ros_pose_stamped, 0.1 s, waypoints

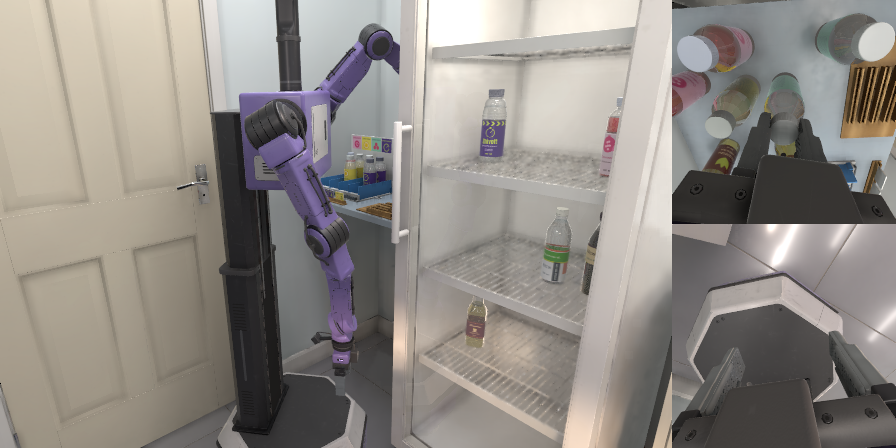R 199 -89 468, 0 0 -100, 0 -100 0, 94. L 460 440 1073, 0 0 -100, -81 -59 0, 29. Base. Camera 395 -1203 1341, -18 94 -30, 98 18 -2
right_pose: {position: {x: 0.1994, y: -0.0892, z: 0.4685}, orientation: {x: 1.000, y: -0.002, z: -0.002, w: 0.001}}
right_gripper: {position: 0.0940}
left_pose: {position: {x: 0.4600, y: 0.4403, z: 1.0729}, orientation: {x: 0.891, y: -0.454, z: -0.001, w: 0.001}}
left_gripper: {position: 0.0292}
base: {forward: 0.0000, left: 0.0000, turn_left: 0.000}

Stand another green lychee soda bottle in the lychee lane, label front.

right_pose: {position: {x: 0.1993, y: -0.0899, z: 0.4686}, orientation: {x: 1.000, y: -0.007, z: -0.001, w: 0.000}}
left_pose: {position: {x: 0.4595, y: 0.4394, z: 1.1445}, orientation: {x: 0.894, y: -0.449, z: 0.000, w: -0.001}}
left_gripper: {position: 0.0199}
base: {forward: 0.0000, left: 0.0000, turn_left: -0.001}
